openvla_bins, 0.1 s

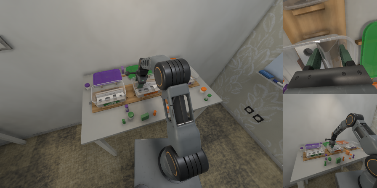R -20 -80 812, -22 59 78, -28 -80 52, 53. Base. Head -2 52. Camera 642, 0 -61 -79

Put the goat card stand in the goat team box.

128 128 128 128 128 128 185 128 128 128 128 128
